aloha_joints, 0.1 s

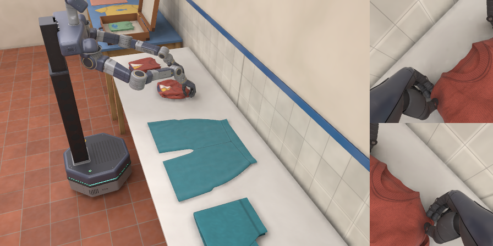R joints 39 75 -93 56 68 -47 19, 666 -270 17, -7 -1 -100, 99 9 -7, 12, tips 15 36 123, 21 62 125, 4 63 125, -13 59 122, -27 61 109. L joints -8 72 -75 32 48 -54 37, 680 -49 16, -6 2 -100, -98 18 6, 6, tips 16 -39 122, 21 -59 125, 4 -61 124, -13 -58 121, -28 -60 109. Torso joints 542. Base. Camera -66 -1987 1226, 30 73 -62, 93 -37 1
[-0.146, 1.252, -1.306, 0.560, 0.838, -0.943, 0.638, 0.07, 0.016, -0.039, 0.122, 0.021, -0.059, 0.125, 0.004, -0.061, 0.124, -0.013, -0.058, 0.121, -0.028, -0.060, 0.109, 0.678, 1.304, -1.620, 0.985, 1.188, -0.826, 0.330, 0.12, 0.015, 0.036, 0.123, 0.021, 0.062, 0.125, 0.004, 0.063, 0.125, -0.013, 0.059, 0.122, -0.027, 0.061, 0.109, 0.542, 0.000, 0.000, 0.000]

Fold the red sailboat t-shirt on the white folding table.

[-0.148, 1.250, -1.306, 0.555, 0.840, -0.941, 0.635, 0.06, 0.016, -0.040, 0.122, 0.021, -0.058, 0.124, 0.004, -0.060, 0.124, -0.013, -0.057, 0.121, -0.028, -0.059, 0.109, 0.678, 1.303, -1.620, 0.985, 1.187, -0.824, 0.332, 0.00, 0.017, 0.047, 0.119, 0.021, 0.056, 0.123, 0.004, 0.059, 0.123, -0.013, 0.059, 0.122, -0.027, 0.061, 0.109, 0.542, 0.000, 0.000, 0.000]
